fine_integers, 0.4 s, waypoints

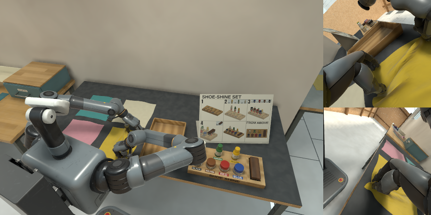R 319 0 17, 0 3 -100, -16 99 3, 0, tips 17 37 124, 24 50 125, 6 47 123, -14 42 56. L 508 36 22, -1 -2 -100, -13 99 -2, 56, tips 17 -10 124, 27 -82 125, 6 -82 125, -13 -40 66. Base. Camera -182 -542 994, 67 35 -66, 44 -90 -3
31878,49,1722,-2484,31289,475,0,1723,3656,12370,2375,5034,12481,560,4700,12311,-1353,4249,5632,50850,3569,2154,2090,-31243,359,5596,1715,-985,12372,2679,-8240,12477,560,-8221,12481,-1311,-4019,6636,0,0,0

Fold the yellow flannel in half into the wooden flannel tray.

31930,103,1480,-2487,31286,510,39,2103,7033,10781,2267,3140,11556,560,3547,11575,-1337,4215,5652,50820,3585,1339,2091,-31242,366,5544,1708,-1037,12384,2679,-8283,12476,560,-8249,12479,-1323,-4017,6647,2,0,-2
